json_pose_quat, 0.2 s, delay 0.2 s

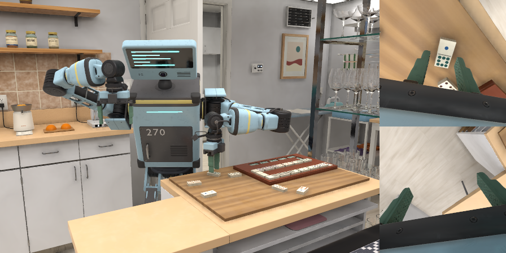R 396 -173 263, 0 0 -100, 0 100 0, 110. L 341 228 46, 1 1 -100, -88 48 0, 43. Base. Camera 1624 154 470, -98 -2 -18, -2 100 -1
{"right": {"position": [0.396, -0.173, 0.263], "rotation": [0.000, 0.000, 1.000, 0.000], "gripper": 0.110}, "left": {"position": [0.341, 0.228, 0.046], "rotation": [0.006, -0.509, 0.861, 0.004], "gripper": 0.043}, "base": [0.000, 0.000, 0.000]}

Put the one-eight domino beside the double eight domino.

{"left": {"position": [0.340, 0.228, 0.045], "rotation": [0.002, -0.510, 0.860, 0.002]}}
